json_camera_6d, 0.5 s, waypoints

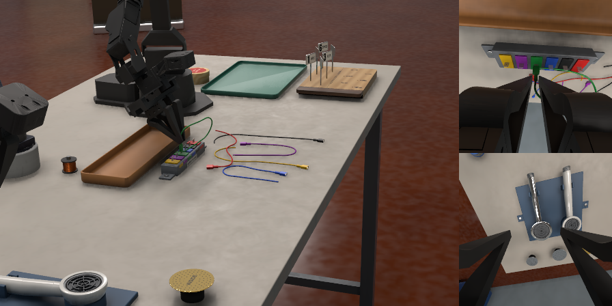R -289 53 854, 2 93 37, 47 -33 82, 66. L -94 -32 1463, 54 83 11, 34 -34 88, 8. Camera 542, -3 -94 -35
{"right": {"position": [-0.289, 0.053, 0.854], "rotation": [-0.883, -0.155, 0.444, 0.469, -0.334, 0.817], "gripper": 0.066}, "left": {"position": [-0.094, -0.032, 1.463], "rotation": [-0.769, 0.437, 0.466, 0.338, -0.340, 0.878], "gripper": 0.008}}

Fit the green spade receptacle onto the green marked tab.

{"right": {"position": [-0.289, 0.053, 0.854], "rotation": [-0.883, -0.155, 0.444, 0.469, -0.334, 0.817], "gripper": 0.066}, "left": {"position": [-0.094, -0.032, 1.463], "rotation": [-0.768, 0.434, 0.471, 0.344, -0.341, 0.875], "gripper": 0.000}}
